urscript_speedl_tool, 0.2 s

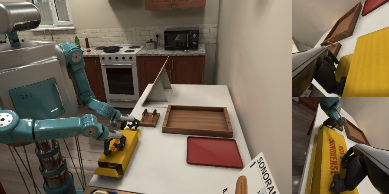R -179 610 763, 1 100 0, 74 -1 67, 28, tips 16 17 106, 16 77 107, 6 43 74. L -127 662 993, 11 99 7, -83 13 -54, 29, tips 16 -17 107, 16 -79 109, 6 -44 75. Base. Camera 670, -3 41 91, 100 7 0

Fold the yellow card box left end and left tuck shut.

speedl(in_tool([0.000, 0.000, 0.000, 0.00, 0.00, 0.00]), a=5) # right
rq_move(173) # right
set_thumb([0.000, 0.000, 0.000]) # right
set_index([0.000, 0.000, 0.000]) # right
set_middle([0.000, 0.000, 0.000]) # right
speedl(in_tool([0.021, 0.023, -0.028, -0.17, 0.01, 0.01]), a=5) # left
rq_move(185) # left
set_thumb([0.000, 0.000, 0.000]) # left
set_index([0.000, 0.005, -0.003]) # left
set_middle([0.000, 0.000, 0.000]) # left
set_base([0.000, 0.000, 0.00])
